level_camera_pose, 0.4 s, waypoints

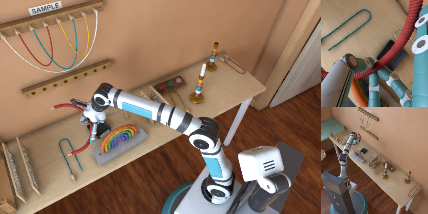R -284 967 678, -40 91 13, 80 27 54, 12, tips 0 -14 146, 99 -32 140, 7 11 145, -9 11 146, -96 -31 142. Base. Camera 1178, 3 78 62, 100 -4 0
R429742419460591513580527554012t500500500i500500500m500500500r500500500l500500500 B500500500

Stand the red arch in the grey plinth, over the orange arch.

R439740414468586541570492571000t500505497i503499497m499499499r501497499l499500500
